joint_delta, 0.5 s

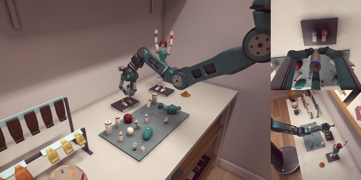R joints 8 49 61 36 -83 122, 681 -10 107, 11 2 -99, -59 -80 -8, 13, tips 0 -14 152, 13 7 151, -14 8 152. Torso joints 598. Base. Camera -10 674 596, 61 -66 -44, -74 -67 -2

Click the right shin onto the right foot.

R471571350420657600488t500517491i478487485m523486484 B500500500
